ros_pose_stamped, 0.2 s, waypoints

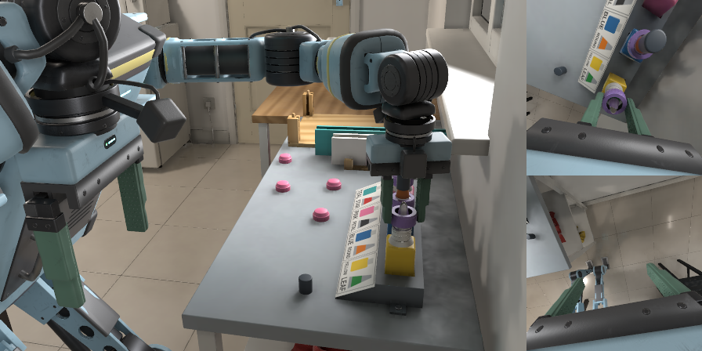R 341 -314 271, 0 0 -100, 0 -100 0, 110. L 612 50 133, 0 -1 -100, 98 21 0, 38. Base. Camera 581 -666 515, -23 88 -41, 97 23 -5
right_pose: {position: {x: 0.3406, y: -0.3142, z: 0.2705}, orientation: {x: -1.000, y: 0.001, z: 0.000, w: 0.000}}
right_gripper: {position: 0.1100}
left_pose: {position: {x: 0.6125, y: 0.0497, z: 0.1331}, orientation: {x: 0.629, y: 0.777, z: -0.004, w: 0.003}}
left_gripper: {position: 0.0384}
base: {forward: 0.0000, left: 0.0000, turn_left: 0.000}

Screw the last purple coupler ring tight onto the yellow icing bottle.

right_pose: {position: {x: 0.3403, y: -0.3139, z: 0.2706}, orientation: {x: -1.000, y: 0.001, z: 0.000, w: 0.000}}
left_pose: {position: {x: 0.6116, y: 0.0498, z: 0.1332}, orientation: {x: 0.627, y: 0.779, z: -0.005, w: 0.003}}
left_gripper: {position: 0.0335}
base: {forward: 0.0000, left: -0.0001, turn_left: 0.000}
